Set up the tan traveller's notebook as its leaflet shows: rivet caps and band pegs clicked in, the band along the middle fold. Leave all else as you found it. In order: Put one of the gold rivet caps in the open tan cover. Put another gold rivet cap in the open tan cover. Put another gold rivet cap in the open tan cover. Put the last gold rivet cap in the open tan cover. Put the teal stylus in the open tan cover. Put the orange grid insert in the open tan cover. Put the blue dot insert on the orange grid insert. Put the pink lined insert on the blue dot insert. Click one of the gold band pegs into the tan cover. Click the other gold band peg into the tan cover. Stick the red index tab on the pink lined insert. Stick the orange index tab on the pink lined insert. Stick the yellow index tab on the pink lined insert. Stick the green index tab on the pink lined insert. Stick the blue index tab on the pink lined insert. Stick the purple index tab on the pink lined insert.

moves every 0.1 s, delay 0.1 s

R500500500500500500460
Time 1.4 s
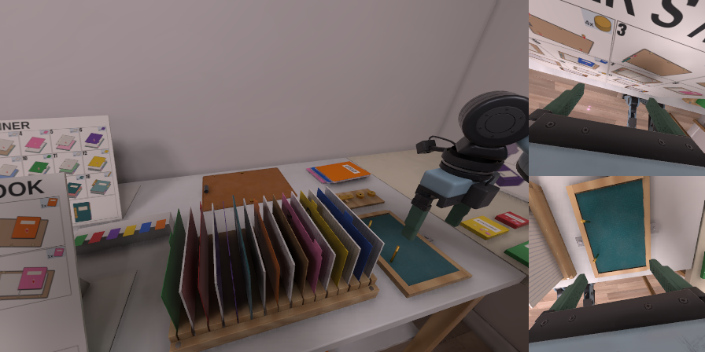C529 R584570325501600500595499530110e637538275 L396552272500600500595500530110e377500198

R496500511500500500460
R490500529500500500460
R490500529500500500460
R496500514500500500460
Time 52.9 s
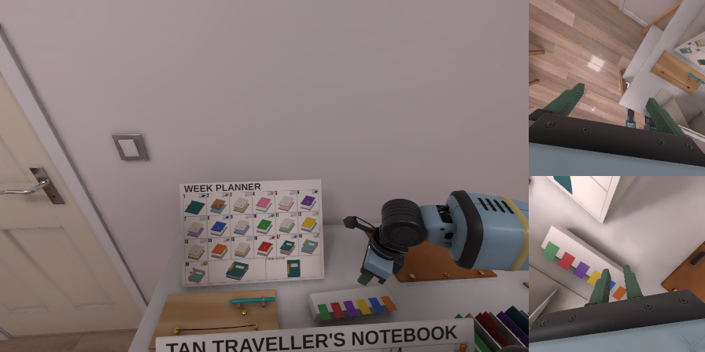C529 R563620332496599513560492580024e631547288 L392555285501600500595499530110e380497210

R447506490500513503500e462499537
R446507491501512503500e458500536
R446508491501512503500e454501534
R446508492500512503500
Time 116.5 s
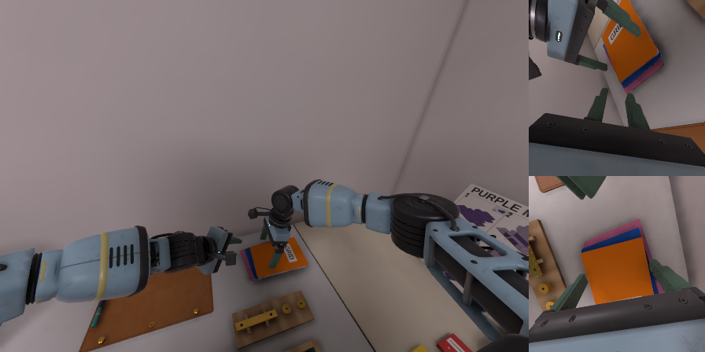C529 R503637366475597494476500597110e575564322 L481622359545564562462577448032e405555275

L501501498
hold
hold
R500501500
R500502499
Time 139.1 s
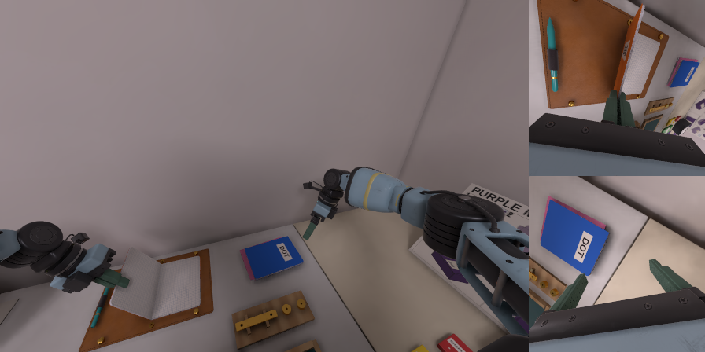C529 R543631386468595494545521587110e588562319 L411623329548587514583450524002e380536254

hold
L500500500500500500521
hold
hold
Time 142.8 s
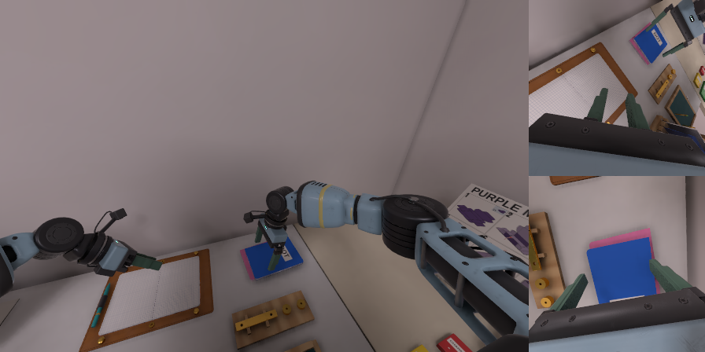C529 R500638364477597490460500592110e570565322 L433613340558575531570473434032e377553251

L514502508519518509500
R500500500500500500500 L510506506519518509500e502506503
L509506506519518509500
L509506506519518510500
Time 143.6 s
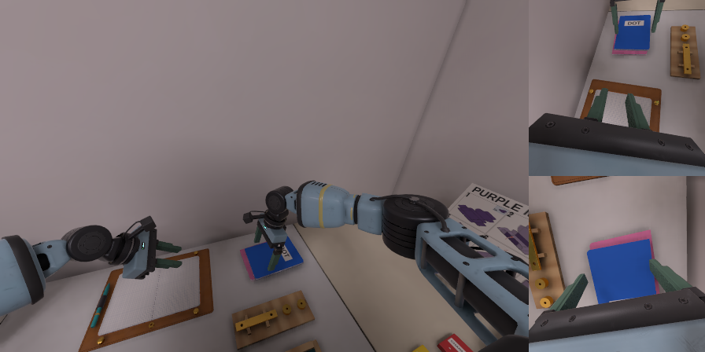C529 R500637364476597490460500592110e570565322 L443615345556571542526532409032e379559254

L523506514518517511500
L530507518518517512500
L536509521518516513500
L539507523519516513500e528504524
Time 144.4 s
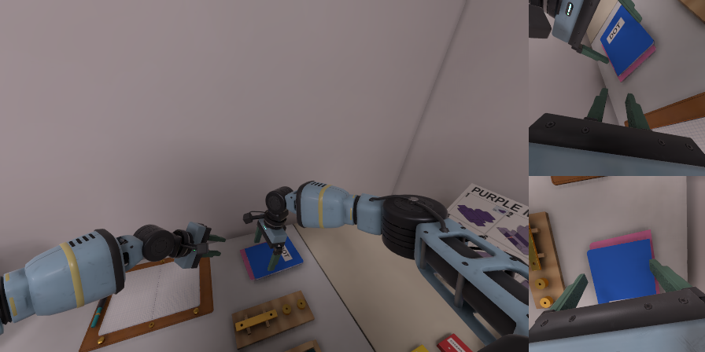C529 R500638364477597490460500592110e570565322 L473622362554565553461575447032e402567272

L507501504
hold
hold
hold
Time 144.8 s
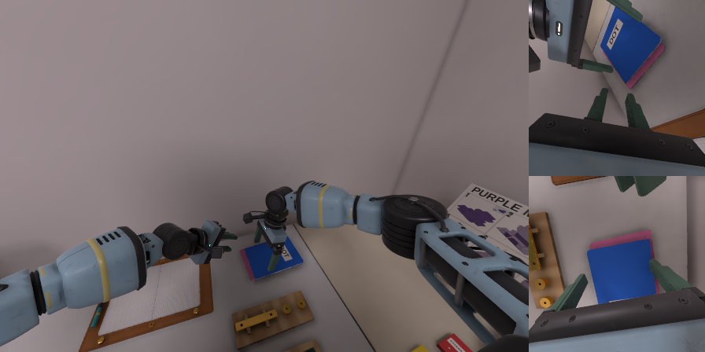C529 R500638364477597490460500592110e570565322 L476623365554564554455577454032e404568273

hold
R500507503500502500500 L505500502500501500500
R500514505500503500500 L510500504500502500500
R499516504500503500500 L512501504500503500500
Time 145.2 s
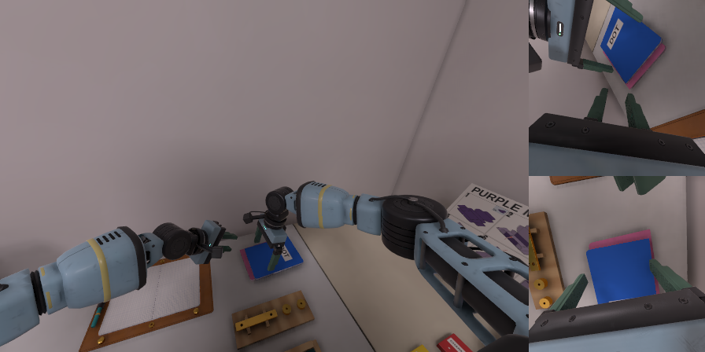C529 R500640365476597490462500593110e569567322 L478623365555564554454577455032e406569274

R499514503 L511501504
R500511501 L507500503500501500500
R500509500
R500510500500501500500
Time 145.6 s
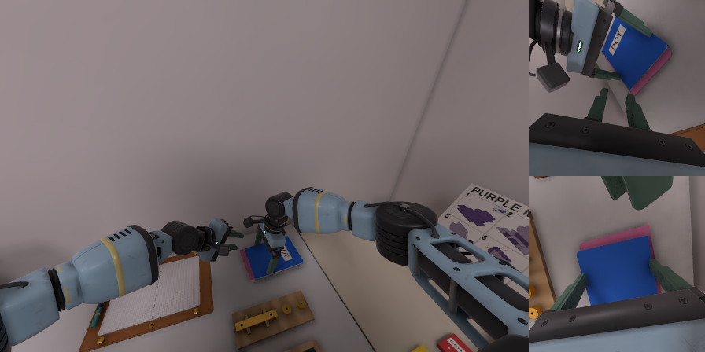C529 R500644366476597491464500593110e568569322 L481623367556564552453577456032e409570275

hold
hold
R501510499
hold
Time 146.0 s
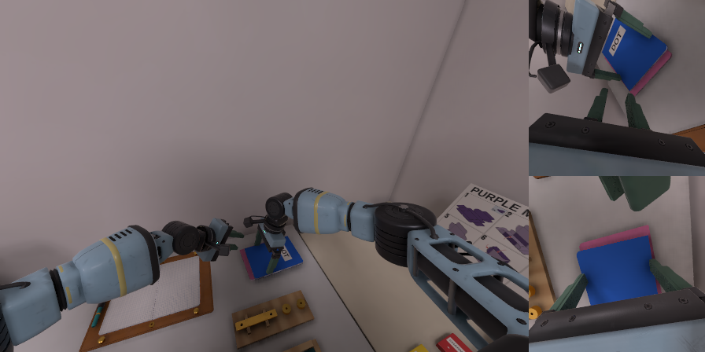C529 R500644366476597491464500593110e567569322 L482623367556564552453577456032e409570275

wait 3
L499500502
hold
L499501502
hold
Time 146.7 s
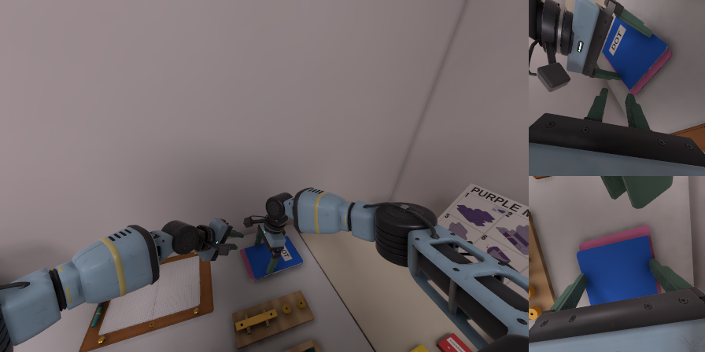C529 R500644366476597491464500593110e567569322 L481623367556564552453577456032e409570275

hold
hold
R500510500500503500500
R499510501500507500500
R498510503500512500500
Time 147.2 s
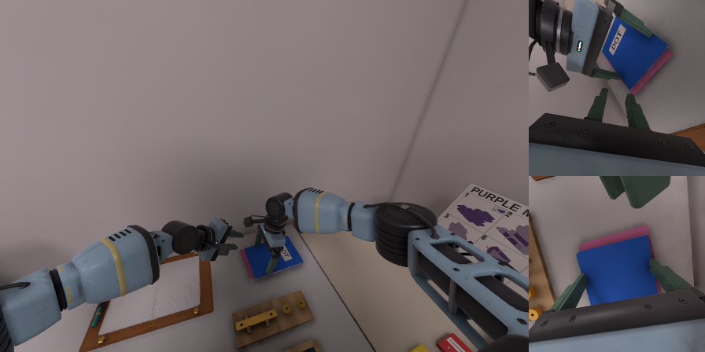C529 R499644366475596492468500595110e567569322 L481623367556564552453577456032e409570275

R498510504500515500500e500500500
R498510504500517499500e501499500
R498510504500518499500e501502500
R499510504500518500500e501503500 Le500496502
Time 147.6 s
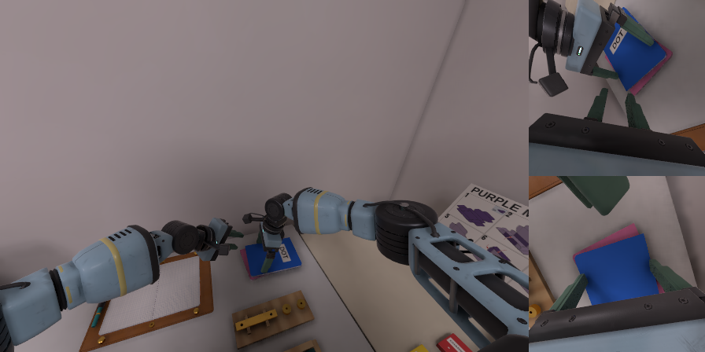C529 R498644368474597497487500599110e568568322 L481623367556564552453577456032e409570275

R500510505500518500500e501502499
R500510505500519500500e500502500
R500510505499518500500e500502500
R501510505499518499500e499502500
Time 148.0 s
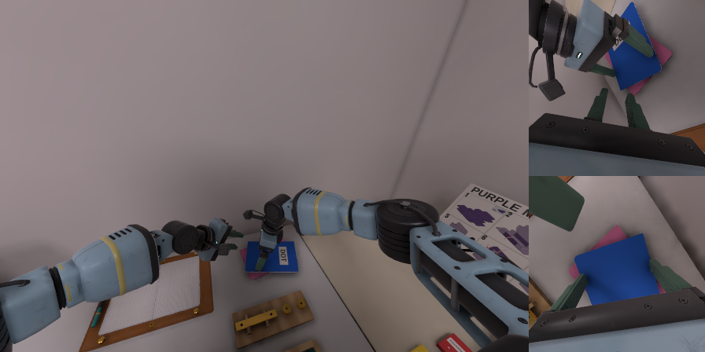C529 R497644370474596504516500599110e568567322 L481623367556564552453577456032e409569275

R502510505500518499500e499501500
R503510504499518499500
R503510504499518499500
R503510504499518500500
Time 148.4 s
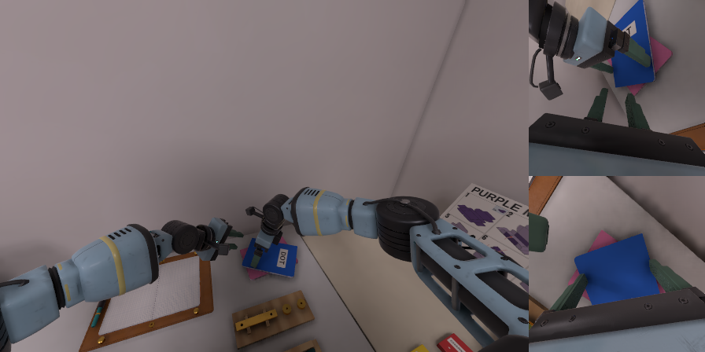C529 R497644372476596510537500593110e568566322 L481623367556564552453577456032e409569275

R503510504499518500500
R504510504499518499500
R504510503499518499500
R505510503499518499500
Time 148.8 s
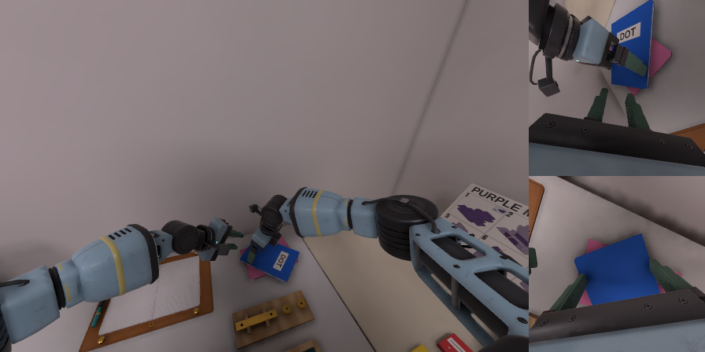C529 R498644374479596516559499581110e568565323 L481623367556564552453577456032e409569275

R505510502499517500500
R504510501499511500500
hold
R503511499498502499500
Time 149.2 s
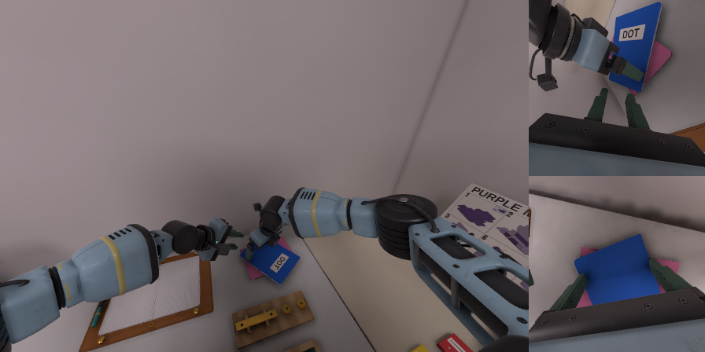C529 R498644375481596520572500569110e567565323 L481623367556564552453577456032e409569275

hold
hold
R502504499499501500500e499497500
R502499498500499500500
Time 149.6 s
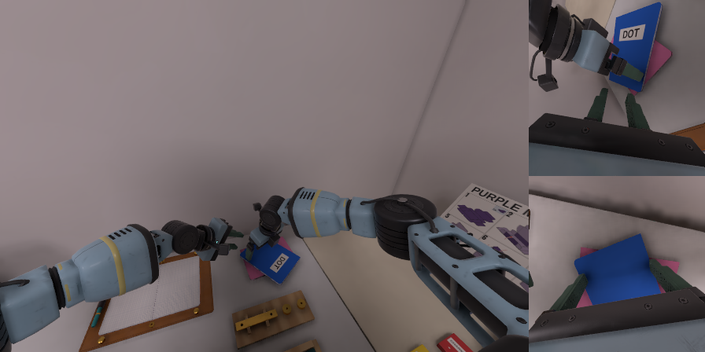C529 R498644375482596520573499569110e567564323 L481623367556564552453577456032e409569275

R506497491500496500500 L501500501
R511497482499492500500
R514498478499490500500
R514500479499490500500
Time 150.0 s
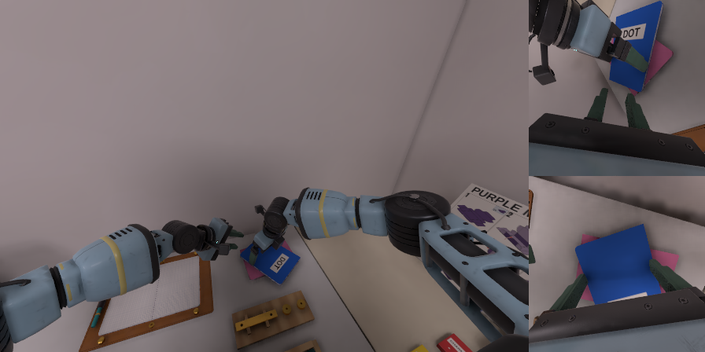C529 R501643370480596518566499575110e572563322 L481623367556564552453577456032e409569275

R508501488
R502502496
R500508499
R500513500
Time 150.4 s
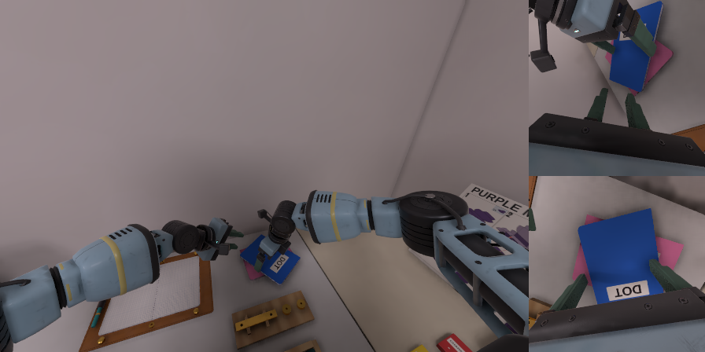C529 R504643366479596516561500579110e578562322 L481623367556564552453577456032e409569275

R500510500
R500510500499499500500
hold
hold
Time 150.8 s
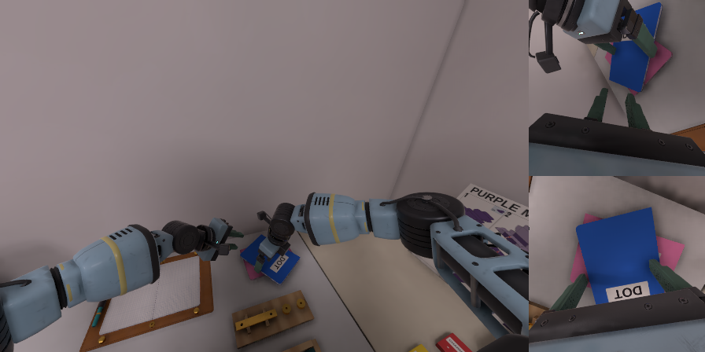C529 R504645366481596518561497579109e577563322 L481623367556564552453577456032e409569276

R501509501497500501494
hold
hold
hold
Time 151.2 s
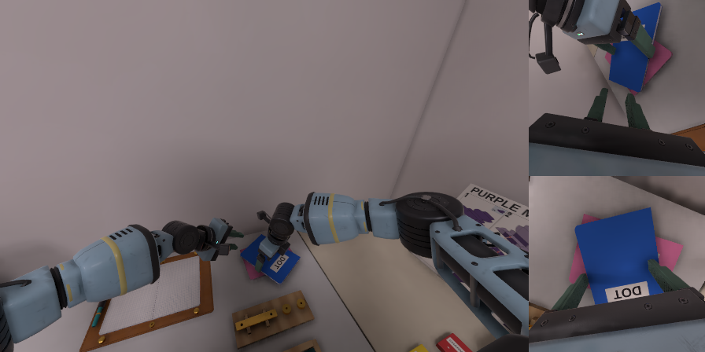C529 R504645367481596518561497579106e577563322 L481623367556564552453577456032e409569276

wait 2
R501508500496499503500 L498500500500495501500
R502507501495499504500 L497500497500489501500e494484501
R502506502495500504500 L498501495500488500500
R503505502492500505500 L500502497500491499500
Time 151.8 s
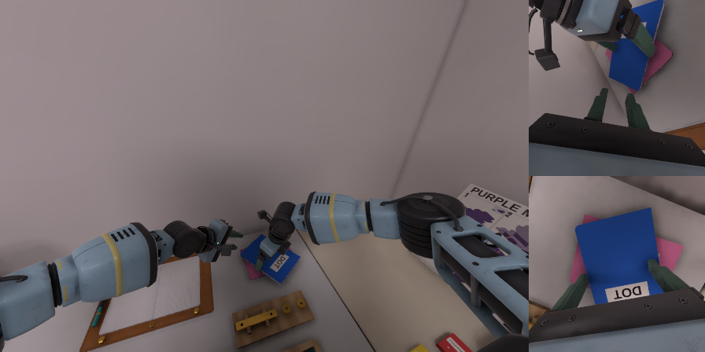C529 R505644367479596517561499579106e578564322 L480623366551565557456576453032e408565276

R503501503488499508500
R504499503485500510500
R505498504484500512500
R506498504483500512500
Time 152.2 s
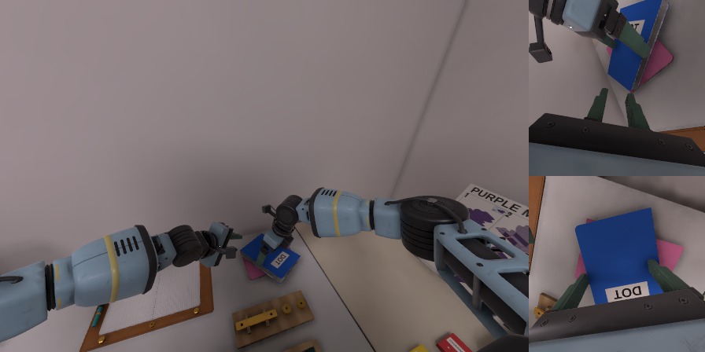C529 R505642368471596505560514579105e579565321 L480623365547564561461577449032e407564276

R505498504483500512500
R505499504484500512500 L510501502
R505499505484500512500 L525501504
R506500506484500511500 L534501506
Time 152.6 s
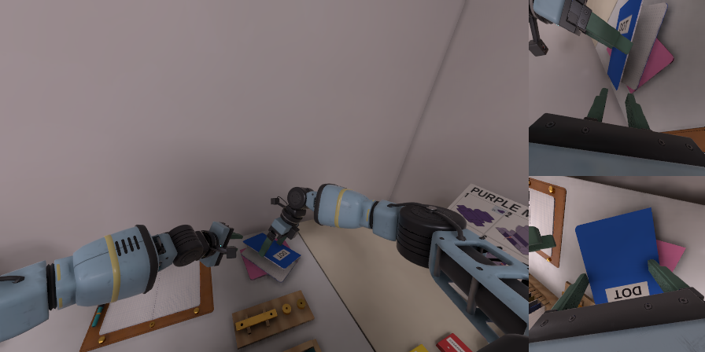C529 R507637370453586482554544571105e576571321 L484623366547564561461577449032e411565277

R506500506484500511500 L535501506
R505503504488500508500 L529505508
R503506501494500504500 L519510512
L510513513
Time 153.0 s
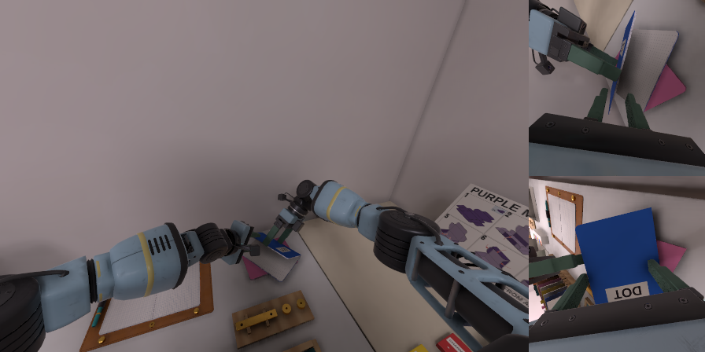C529 R509633372442575467547563562105e567573321 L497624368547564561461577449032e422568281

L507511511
L505507508
hold
hold
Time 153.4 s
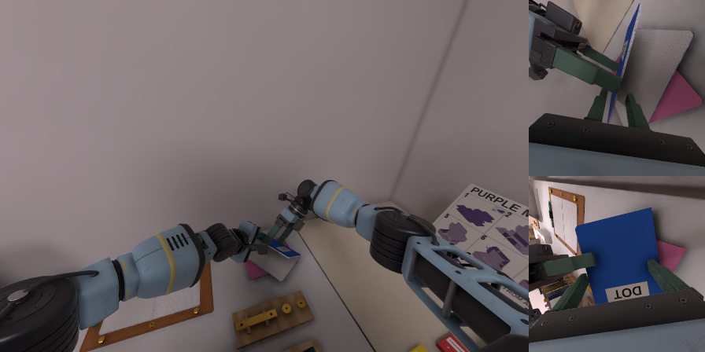C529 R508633372442575467547563562105e567573321 L500628372547564561461577449032e427570281

hold
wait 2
L500503502
hold
hold
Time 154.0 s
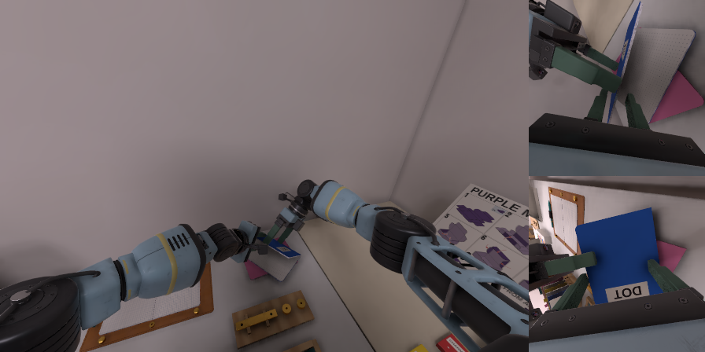C529 R509633372442575467547563562105e567573321 L500628372547564561461577449032e427570281

hold
Le501493502
Le503485505
L501500501e505480505
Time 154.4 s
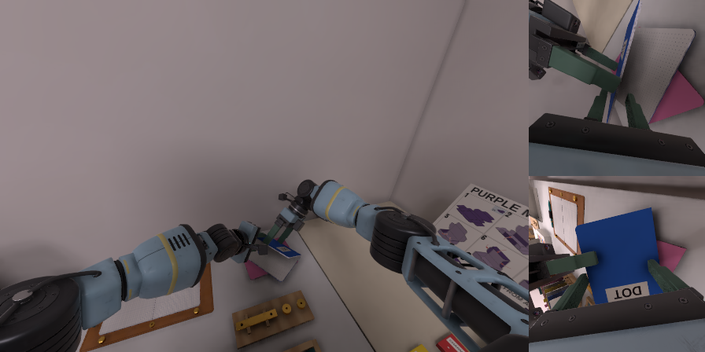C529 R509633372442575467547563562105e567573321 L500629372547564561461577449032e428567282

L500500501e507480505
R501509499 L500499502e508480504
Le510481504
Le511481503
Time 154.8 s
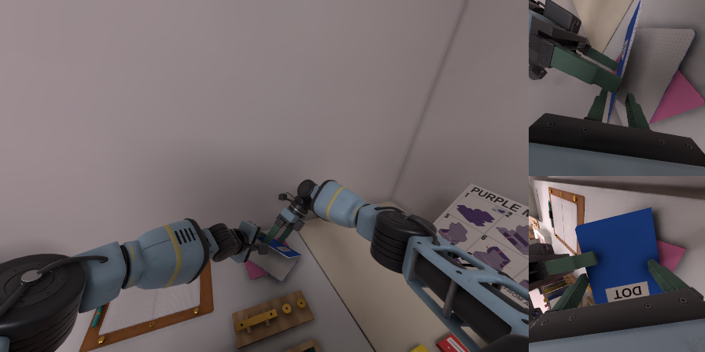C529 R509633372442575467547563562105e567573321 L500628372547564561461577449032e431561284

L500500502e512482502
Le512485502
L500500501500500500500e511487501
L500501501e509491501
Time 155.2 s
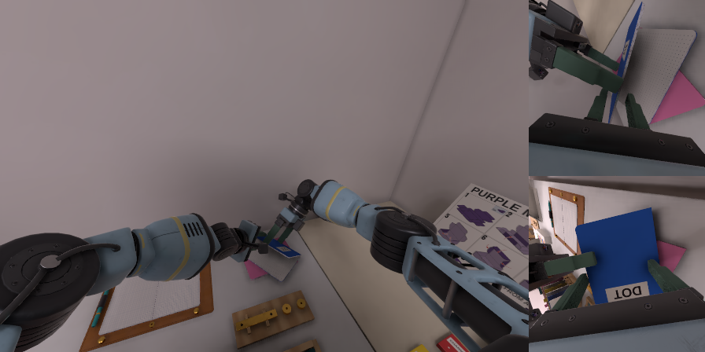C529 R509633372442575467547563562105e567573321 L500628372547564561461577449032e437552285

Le505495500
hold
hold
hold
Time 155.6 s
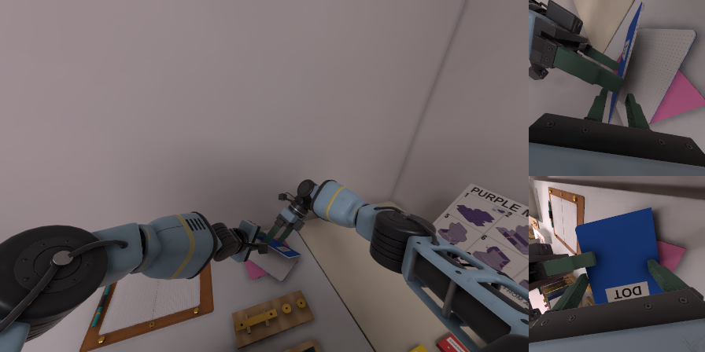C529 R509633372442575467547563562105e567573321 L500628372547564561461577449032e438551285

hold
Le496503500
Le493507500
L500502501e491510499
Le489512499
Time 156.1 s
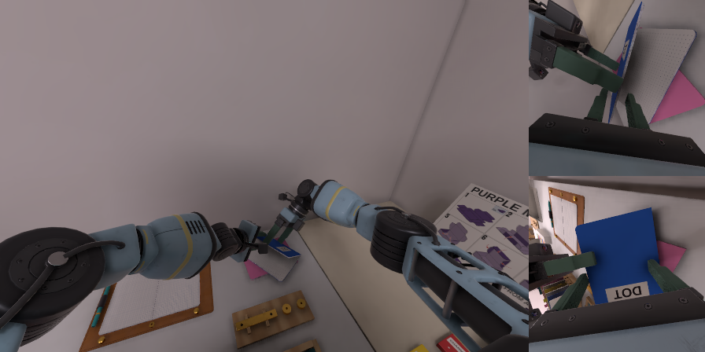C529 R509633372442575467547563562105e567573321 L500628372547564561461577449032e437552285

L500502501e489514498
Le492511498
hold
hold
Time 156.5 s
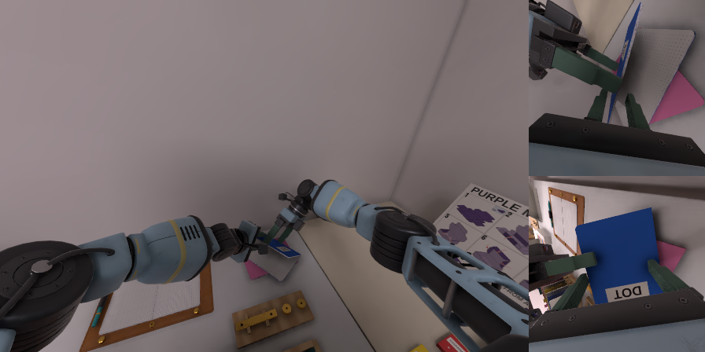C529 R509633372442575467547563562105e567573321 L500628372547564561461577449032e433557284

hold
R500501501500500500500
hold
hold
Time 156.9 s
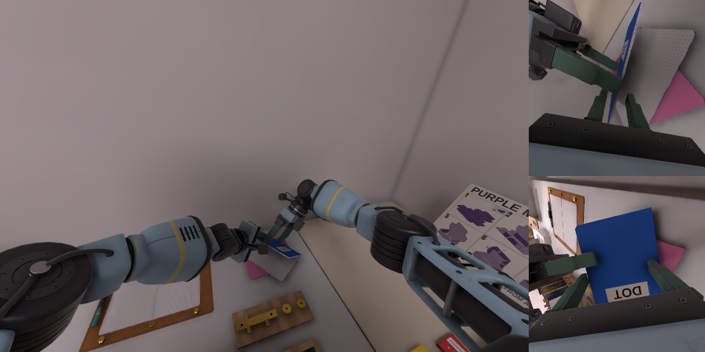C529 R509633372443575468547562562104e568573321 L500629372547564561461577449032e433557284

hold
hold
R500500500500500500500
hold
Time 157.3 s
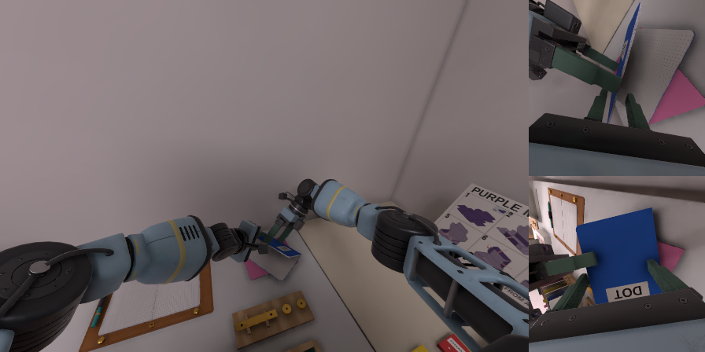C529 R509633372442575468547563562104e567573321 L500628372547564561461577449032e433557284

hold
hold
R500501500500500500507 L500501500500500500467
R500501500
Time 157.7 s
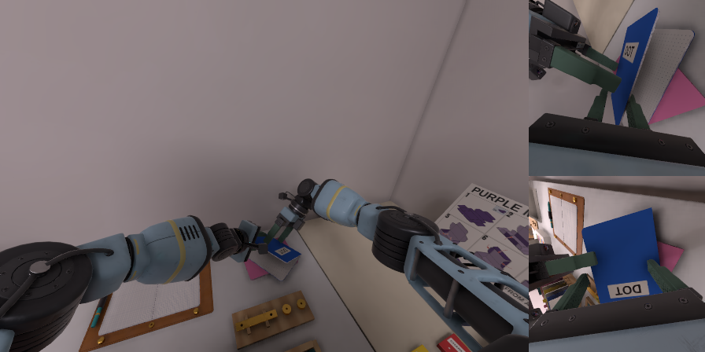C529 R509633372442575468547563562103e568573320 L500628372547564561461577449032e432557284

hold
hold
R500500500
R503496500498500501500
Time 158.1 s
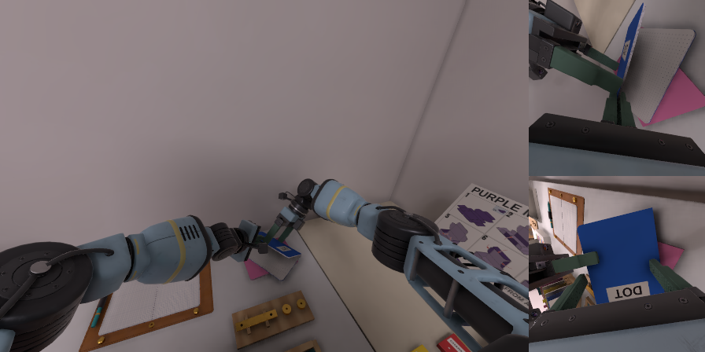C529 R509633372442575468547563562110e568573321 L500628372547564561461577450003e433557284

R508490502 L499502498
R515481507 L496498494e491497499
R519475512501500499500 L494491490e482495498
R516476515505500496500 L492476488
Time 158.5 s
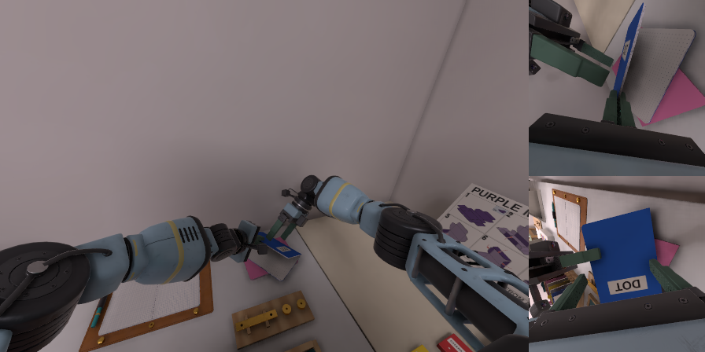C529 R513627374442574467547564561110e569569321 L499627371546564561461577449003e428556283

R509481515510500492500 L492463489
R505482516512500491500 L495454494
R507483514511500491500 L500451498
R517480504507500494500 L502450501
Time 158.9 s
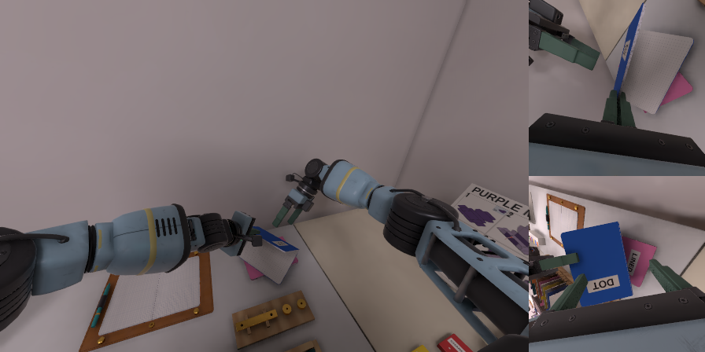C529 R517618381449583477552551568110e573563322 L496613367546564561461577449003e422547282

R529475493 L499453500499499499500
R534473487 L489468491495495495500e484477491
R531474487e536486490 L478483481491492491500e474482488
R518484492 L472490477489490490500
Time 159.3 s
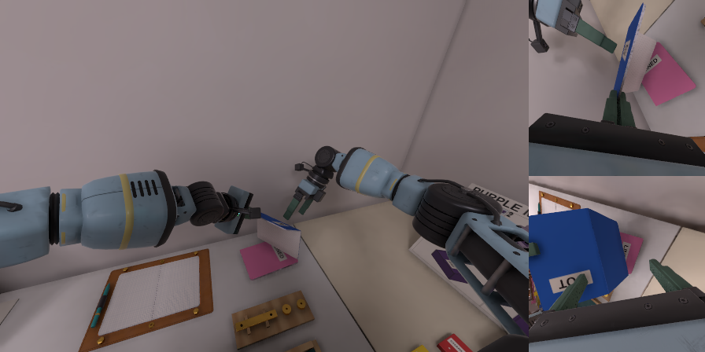C529 R529606379454587483555543571110e591555319 L493594364546565560467575443003e414533277

R505495497 L472491477488490490500
L473492477488490490500
L473491477488490490500
L473490477488489490500e474491481
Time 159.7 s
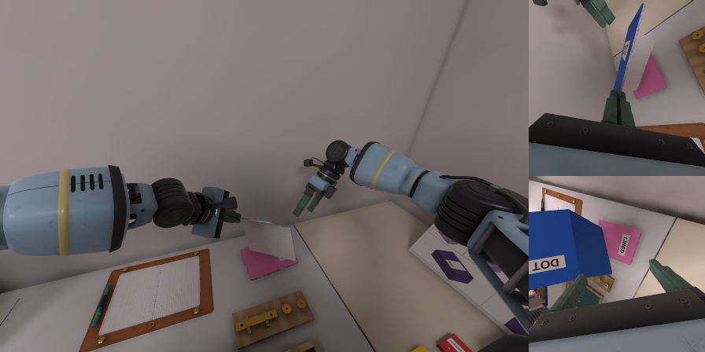C529 R533604377454587482555544571110e593555318 L481590354547569555487567427003e400530270

L473490477488488491500
L474491477488489491500
L473492477488489491500
L475493480488489491500
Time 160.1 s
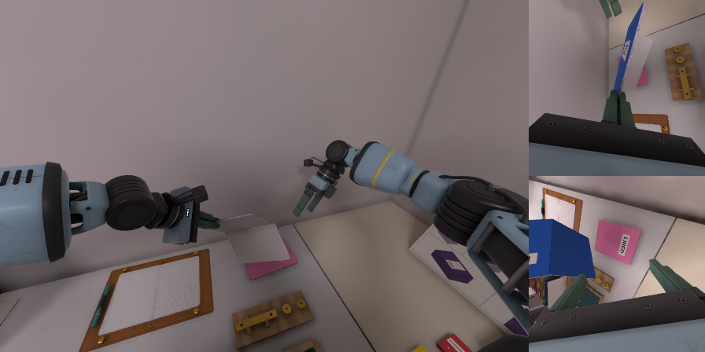C529 R533604378454587482555544571110e592555318 L470586345548572551507555417003e391527263

L479493484488489491500
L482495489489489492500e488497486
L485497493489488493500
L489499497488488493500
